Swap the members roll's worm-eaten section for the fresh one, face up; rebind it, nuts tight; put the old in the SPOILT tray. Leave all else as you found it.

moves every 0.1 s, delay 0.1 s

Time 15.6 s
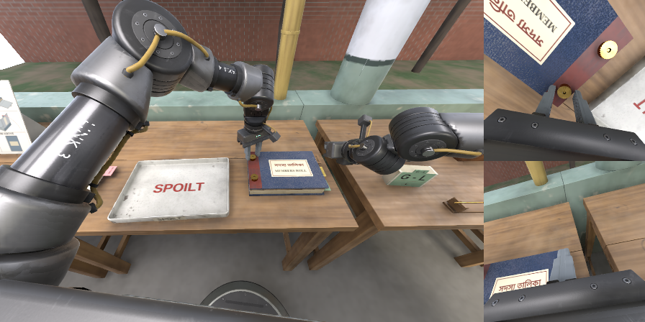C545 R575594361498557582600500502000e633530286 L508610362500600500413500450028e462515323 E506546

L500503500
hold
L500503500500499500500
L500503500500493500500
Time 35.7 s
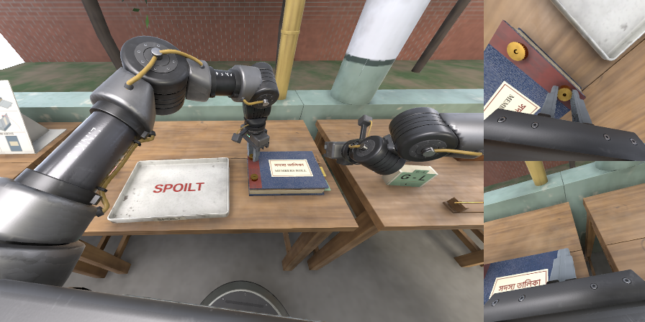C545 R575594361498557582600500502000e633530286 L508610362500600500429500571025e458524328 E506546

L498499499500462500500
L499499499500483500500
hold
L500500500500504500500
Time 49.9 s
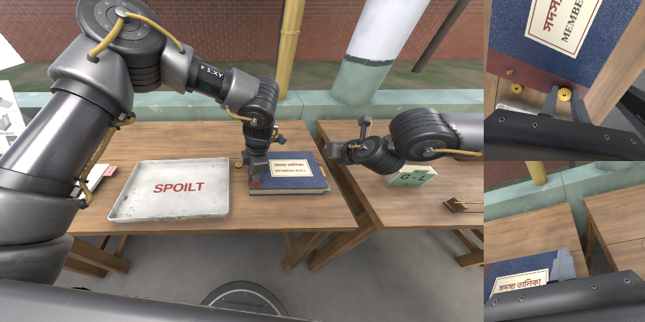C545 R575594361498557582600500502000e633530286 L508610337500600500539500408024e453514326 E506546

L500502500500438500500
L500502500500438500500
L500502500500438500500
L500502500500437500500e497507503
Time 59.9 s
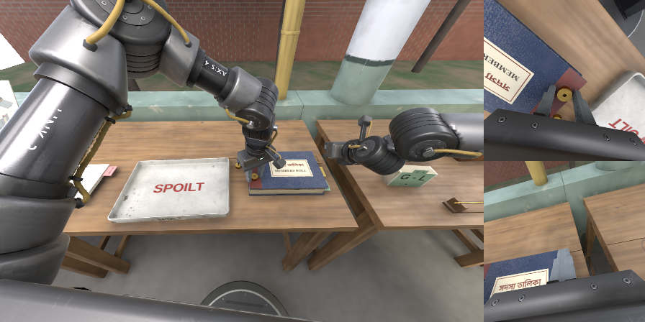C545 R575594361498557582600500502000e633530286 L508610337500600500404500473030e458505319 E506546

hold
L500499500500503500500
L500499500500496500500
L500499500500475500500
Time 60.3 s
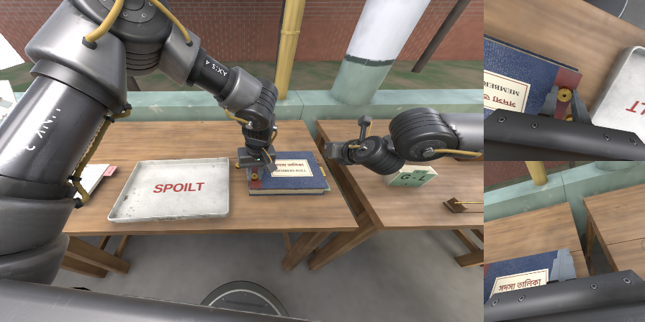C545 R575594361498557582600500502000e633530286 L508610337500600500401500485025e458504319 E506546

L500499500500452500500
L500499500500440500500
L500499500500437500500
L500499500500437500500
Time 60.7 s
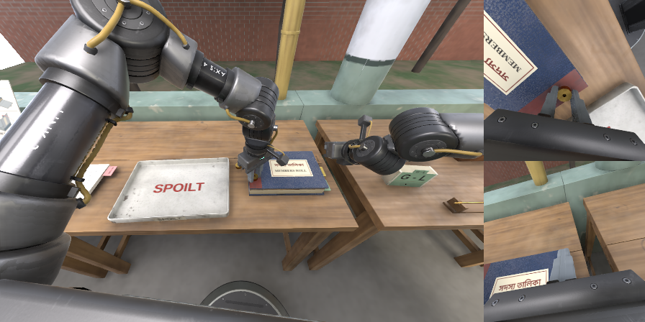C545 R575594361498557582600500502000e633530286 L508610337500600500438500422025e455508322 E506546

L500499500500436500500
L500499500500436500500
L500499500500437500500e495511506
L500499500500438500500
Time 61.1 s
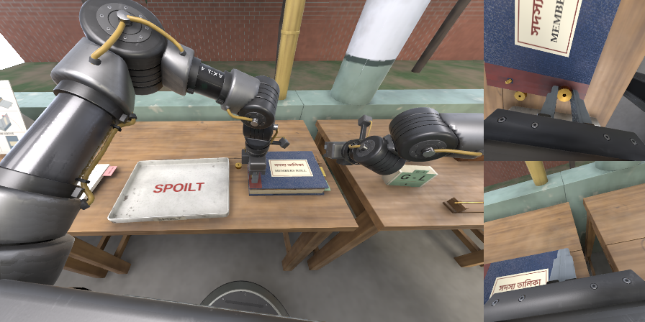C545 R575594361498557582600500502000e633530286 L508610337500600500522500402025e453514325 E506546

L500499500500437500500
L500499500500436500500
L500499500500437500500
L500499500501437500500e498507503
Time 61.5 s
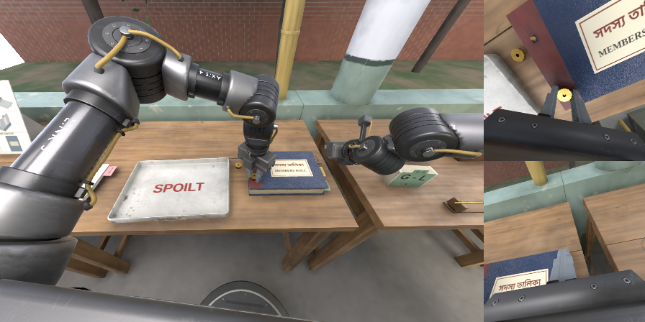C545 R575594361498557582600500502000e633530286 L508610337500600500589500455025e451520328 E506546

L500499500501437500500e500499500
L500499500500437500500e501497499
L500499500500437500500e500498499
L500499500500436500500e500501500
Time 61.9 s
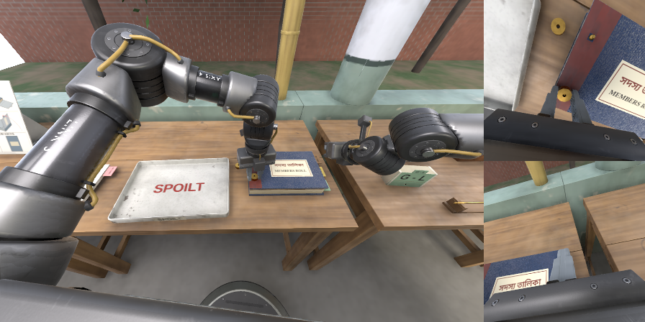C545 R575594361498557582600500502000e633530286 L508610337500600500591500541025e451520328 E506546

L500499500500437500500e500500500
L500499500500437500500e500500500
L500499500500437500500e501497499
L500499500500437500500e500500500
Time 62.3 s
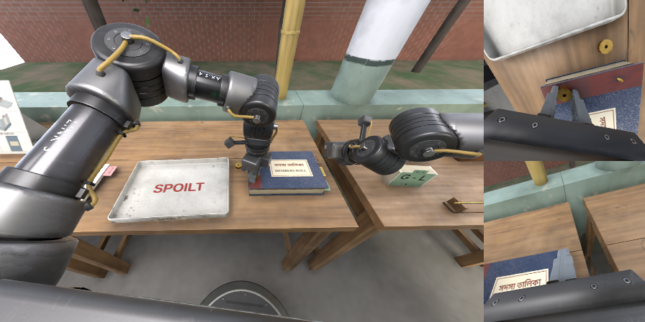C545 R575594361498557582600500502000e633530286 L508610337500600500526500597025e451520328 E506546

L500499500500437500500e501498499
L500499500500437500500
L500499500500441500510e500502501
L500499499500461500500
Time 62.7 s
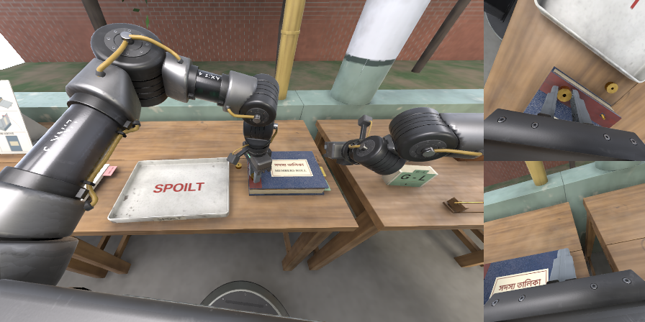C545 R575594361498557582600500502000e633530286 L508610337500600500443500582025e450521329 E506546

L500499499500484500500
hold
L499500500
L499500500500500500500
hold
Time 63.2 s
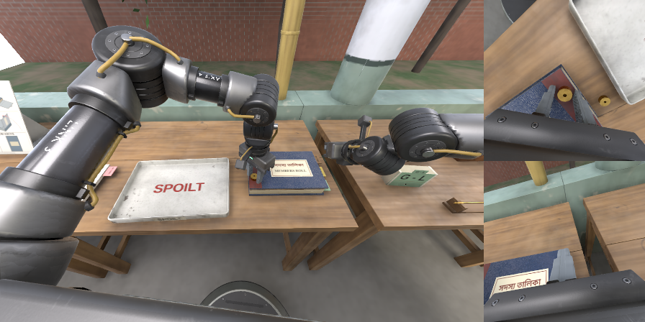C545 R575594361498557582600500502000e633530286 L508610337500600500432500574035e450521329 E506546

L500500500
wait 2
L500500500500525500500e503493497
L500500500500549500500
L500500500500562500500
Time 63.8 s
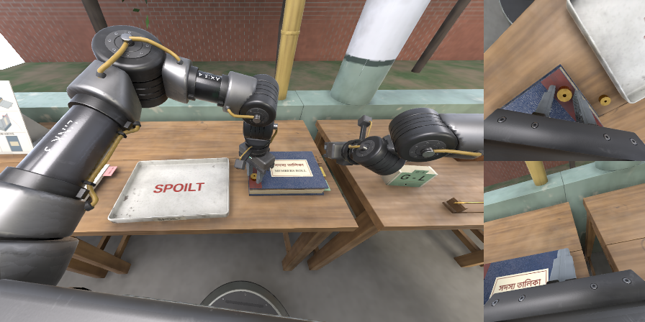C545 R575594361498557582600500502000e633530286 L508610337500600500449500586035e451519328 E506546

L500500499500563500500e505486493
L500499499500564500500
L500499500500564500500
L500499500500563500500e506486493
